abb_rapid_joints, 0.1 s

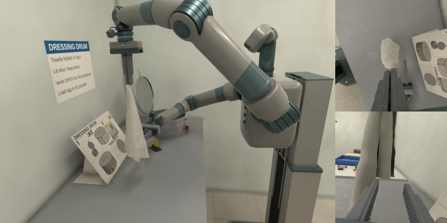R joints 63 39 -81 98 -10 18 -103, 660 31 210, 26 97 -3, 97 -26 0, 50. L joints 140 11 -128 66 -37 93 119, 637 94 522, 0 0 -100, 98 -18 0, 2. Torso joints 708. Base. Camera 346 956 667, 14 -94 -31, -99 -14 -4
T_ROB_R: MoveAbsJ [62.6,39.1,-80.8,97.6,-10.1,17.6,-103.1], vmax, fine, tool0;
T_ROB_R: g_MoveTo 50.3;
T_ROB_L: MoveAbsJ [140.2,10.6,-127.7,65.5,-36.6,92.9,119.0], vmax, fine, tool0;
T_ROB_L: g_MoveTo 1.6;
Set_torso [707.5];
Set_base [0.0,0.0,0.0];

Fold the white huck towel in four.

T_ROB_L: g_MoveTo 0.0;
Set_base [0.1,-0.1,0.0];
